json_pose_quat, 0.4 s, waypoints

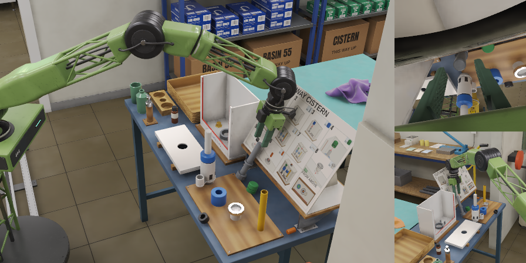R 1064 -3 949, -22 1 -98, 41 -90 -11, 46. Base. Camera 961 -1389 1908, -7 83 -56, 100 9 0
{"arm": {"position": [1.064, -0.003, 0.949], "rotation": [0.031, -0.970, -0.216, 0.106], "gripper": 0.046}, "base": [0.000, 0.000, 0.000]}

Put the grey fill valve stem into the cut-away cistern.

{"arm": {"position": [1.057, -0.003, 0.920], "rotation": [0.030, -0.970, -0.216, 0.106]}}
